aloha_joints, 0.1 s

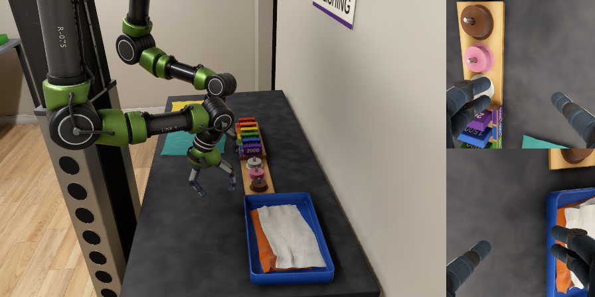R joints -38 -14 99 11 -108 26, 289 -53 103, 24 5 -97, 94 22 25, 67, tips 0 -43 145, 12 42 147, -12 41 146. L joints -20 -26 108 13 -103 33, 262 151 107, 26 6 -96, -94 -21 -26, 68, tips 0 44 146, 12 -42 147, -12 -42 147. Torso joints 837. Base. Camera 511 -878 737, -20 84 -50, 98 21 -5
[-0.341, -0.457, 1.889, 0.232, -1.794, 0.572, 0.54, 0.000, 0.044, 0.146, 0.012, -0.042, 0.147, -0.012, -0.042, 0.147, -0.664, -0.253, 1.729, 0.187, -1.883, 0.459, 0.53, 0.000, -0.043, 0.145, 0.012, 0.042, 0.147, -0.012, 0.041, 0.146, 0.837, 0.000, 0.000, 0.000]

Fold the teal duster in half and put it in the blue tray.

[-0.249, -0.552, 1.900, 0.225, -1.786, 0.469, 0.54, 0.000, 0.043, 0.146, 0.012, -0.041, 0.147, -0.012, -0.041, 0.147, -0.817, -0.247, 1.691, 0.284, -1.857, 0.622, 0.53, 0.000, -0.043, 0.145, 0.012, 0.042, 0.147, -0.012, 0.042, 0.146, 0.837, 0.000, 0.000, 0.000]
